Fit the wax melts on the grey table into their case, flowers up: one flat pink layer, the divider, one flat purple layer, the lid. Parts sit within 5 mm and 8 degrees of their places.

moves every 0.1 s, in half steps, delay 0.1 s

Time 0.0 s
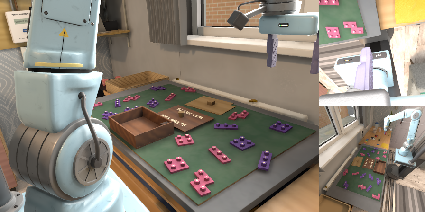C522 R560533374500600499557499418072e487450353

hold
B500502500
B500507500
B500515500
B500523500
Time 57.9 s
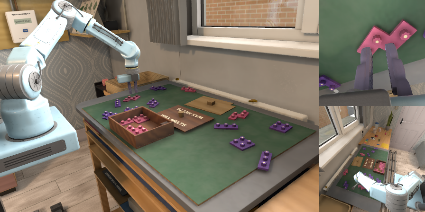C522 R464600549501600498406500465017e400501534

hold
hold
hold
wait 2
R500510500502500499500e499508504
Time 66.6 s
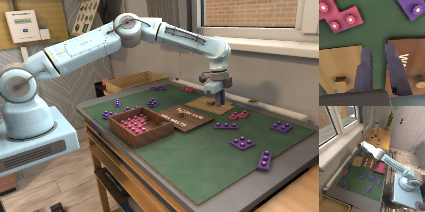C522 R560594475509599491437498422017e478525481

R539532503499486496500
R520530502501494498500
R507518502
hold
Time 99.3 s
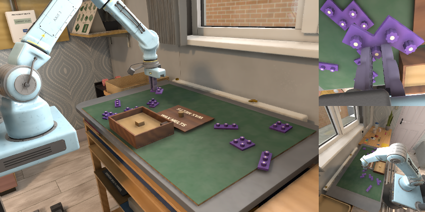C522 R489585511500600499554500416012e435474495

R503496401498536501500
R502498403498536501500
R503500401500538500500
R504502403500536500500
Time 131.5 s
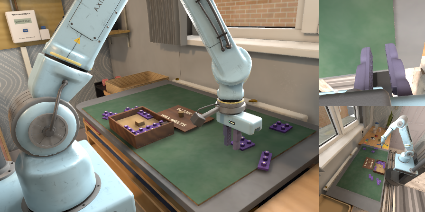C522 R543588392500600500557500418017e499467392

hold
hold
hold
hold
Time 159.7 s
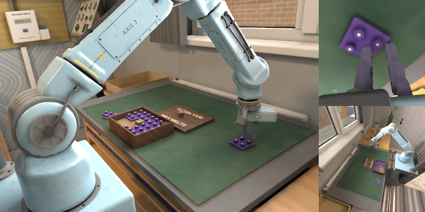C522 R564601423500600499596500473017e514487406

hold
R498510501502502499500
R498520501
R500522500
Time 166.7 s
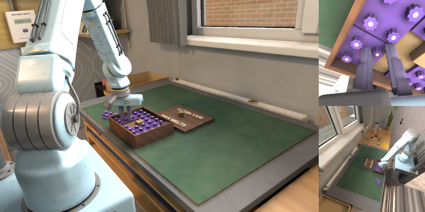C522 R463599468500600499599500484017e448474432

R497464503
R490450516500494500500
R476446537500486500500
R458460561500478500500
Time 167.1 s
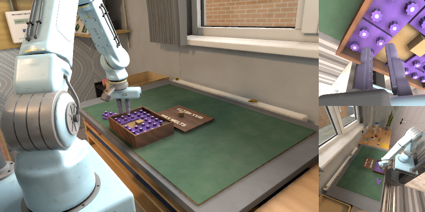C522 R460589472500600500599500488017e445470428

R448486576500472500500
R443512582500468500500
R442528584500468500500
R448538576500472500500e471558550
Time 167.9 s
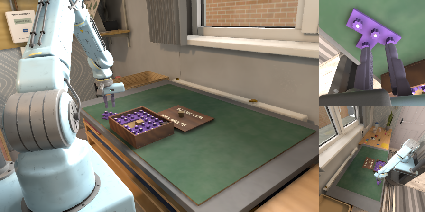C522 R440600499501600498597500525017e435488444

hold
hold
hold
hold
R499510498
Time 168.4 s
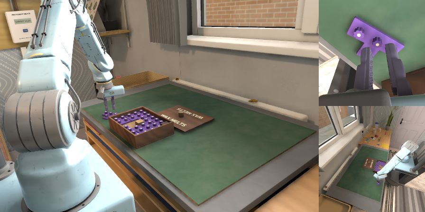C522 R440601500501600499597500525017e435489445

R499520498
R499522498
R500518500
hold
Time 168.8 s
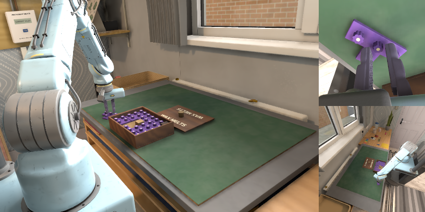C522 R440604499501600499597500525017e436492446

hold
R500500500
hold
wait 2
R500500500500500500493
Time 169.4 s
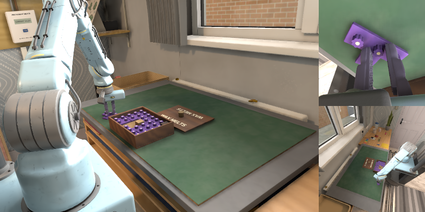C522 R440606500501600499597500525017e436492446

hold
hold
hold
R501492498500498500500
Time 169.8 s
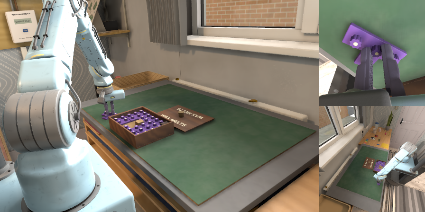C522 R440606500501600499597500525012e436492446

R503476495500494500497
R510464486500488500500
R520458471500478500500
R530460460500468500500
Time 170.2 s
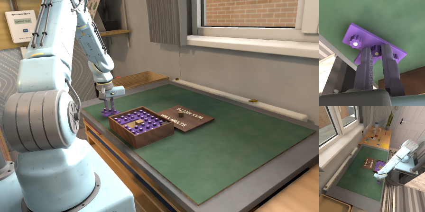C522 R443598495501600499593500537012e438486442

R531468457500464500500
R531476457500464500500
R529478458500464500500
R528480456500464500500
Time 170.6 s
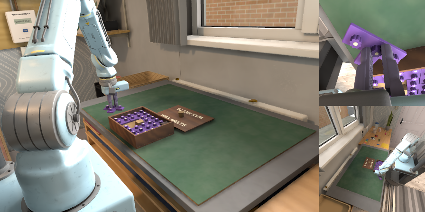C522 R449593487500600499581500558012e446477435

R531484457500464500500
R533486457500464500500
R531488457500464500500
R528490456500464500500
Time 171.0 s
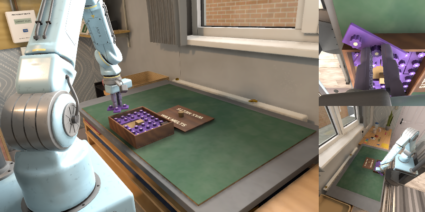C522 R456589477500600499562500578012e453472429

R531492457500466500500
R533492457498466501500
R530496455498464501500
R530500455500464500500
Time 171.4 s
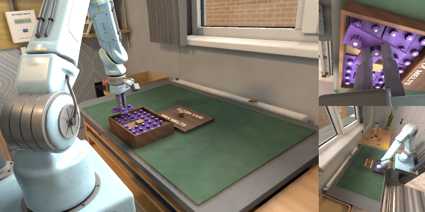C522 R462588468500600499539501592012e460468423

R529504458500464500500
R525510465500470500500
R516516476500482500500
R509516487500490500500
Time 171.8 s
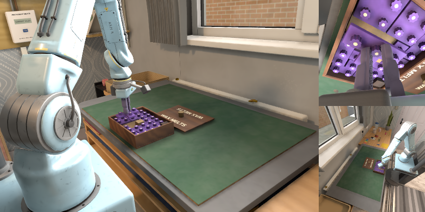C522 R468591460500600499518501598012e465467420

hold
hold
hold
R500512500
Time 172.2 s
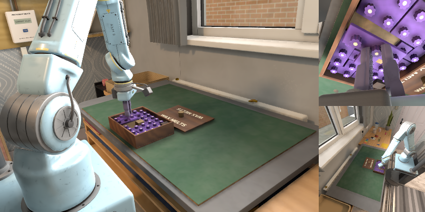C522 R468591460500600499517501599012e466467421

R502524499498502499500
R502528499
R500522500
R500512500
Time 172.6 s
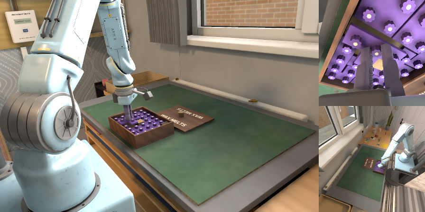C522 R468596459501600498518502598012e466471425

R500504500
R500500500
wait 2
R498500501502500501500
R498502499
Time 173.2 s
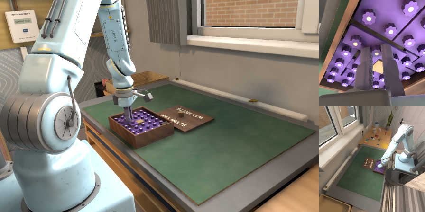C522 R468597460500600498518502598012e466471425

R499506498
R500510500
R500510500
R500508500
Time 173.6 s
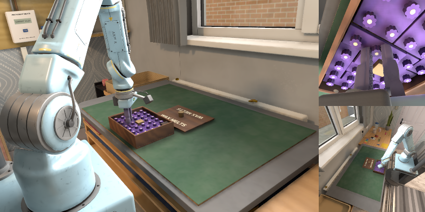C522 R468598459500600499518501598012e467472426

R500506500
hold
R500502500
hold
R500502500500500500505
hold
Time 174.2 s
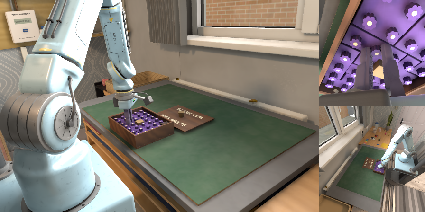C522 R468599459500600499518501598012e467472427

hold
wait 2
R499498498
R499494498
R502476499
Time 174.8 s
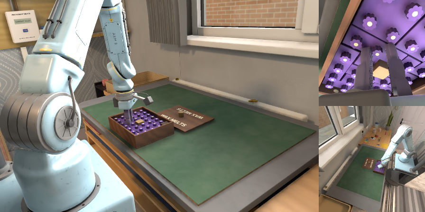C522 R468599459500600499518501598017e466472426

R507458502500502500500e495474470
R526446511500512500500
R548442521500522500500
R567454528500530500500
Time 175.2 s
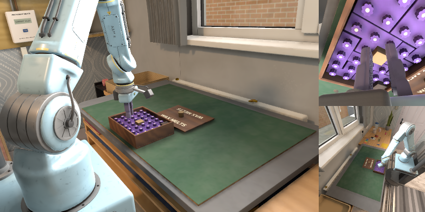C522 R472590461500600499524501597017e467467419

R573472528500534500500
R578488531500536500500
R578498531500534500500
R578506531500534500500
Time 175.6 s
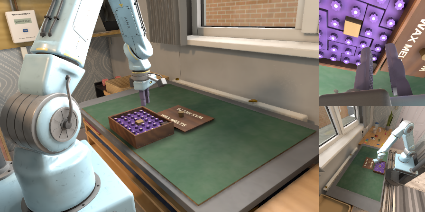C522 R488584467500600499547501588017e474469419

R579512532500536500500
R576520531500534500500
R576526529500534500500
R566536526500530500500
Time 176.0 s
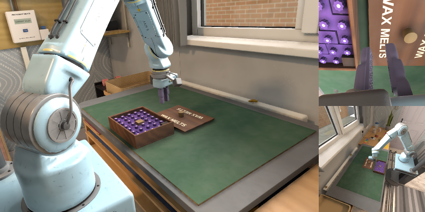C522 R507588475499600499571501571017e482477425

R554544521500524500500e524546532
R531540513500514500500
R512532507
R502516501
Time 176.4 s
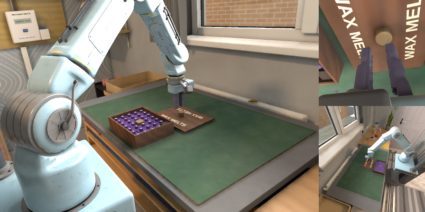C522 R514596478499600498579502562017e486485430

R502504499501500498500
R500500500
hold
R500500500500500500513
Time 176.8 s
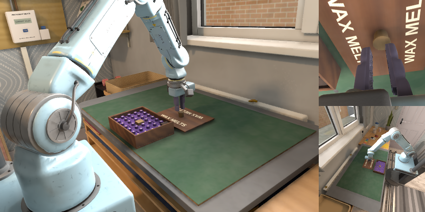C522 R514597478500600499579501562017e486485431

hold
hold
hold
R500502500
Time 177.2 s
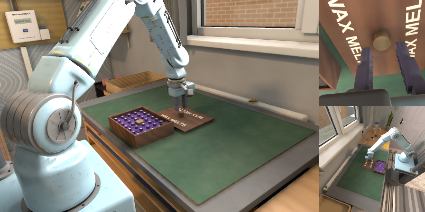C522 R514597478500600499579501562030e486485430

R500508500
R500516500
R500524500
R500526500
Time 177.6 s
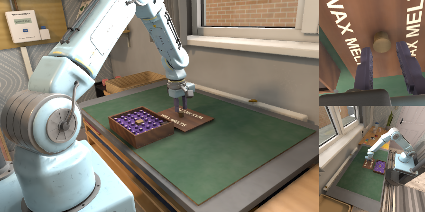C522 R514600478500600499579501562030e487487432

R500522500
R500516500
hold
hold
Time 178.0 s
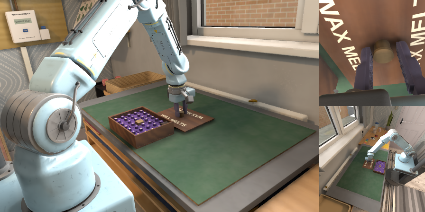C522 R514604478500600499579501562030e488489433

hold
R500500500500500500488
hold
hold
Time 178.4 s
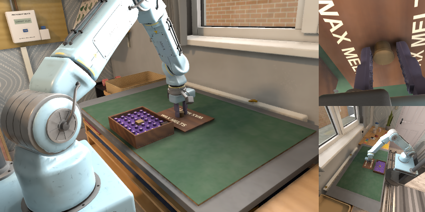C522 R514604478500600499579501562024e488489433

hold
hold
R500500500500500500493
R500490500
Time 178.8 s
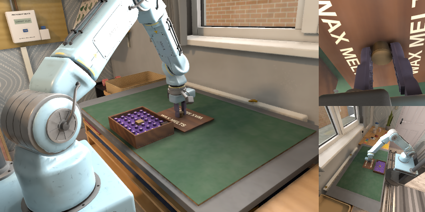C522 R514604478500600499579501562023e488489433

R500474500500500500504
R498450499
R493424498
R476416489
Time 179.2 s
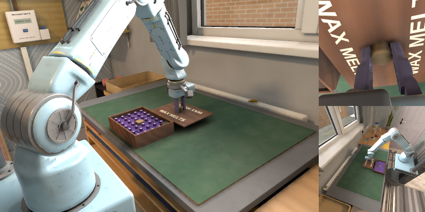C522 R513591478500600499579500561023e485483429

R450428473500502500500
R428450463
R413470455500502500500
R406490453498504501500
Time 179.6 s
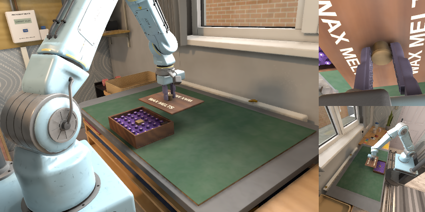C522 R500582470500600499580500560023e475470420

R406502451
R411514454500502500500
R418524458500504500500e456488499
R438532469e466498510
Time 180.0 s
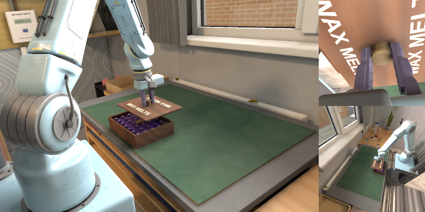C522 R481585460500600499581500558023e465465418

R465530481
R487522491
R495510497
hold
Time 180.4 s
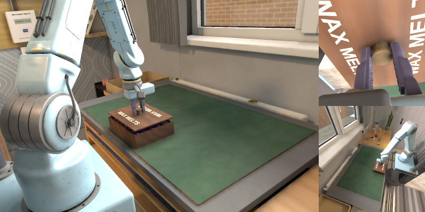C522 R476590458500600499582500558023e463466420

hold
hold
R500506500
R500512500
R502514499
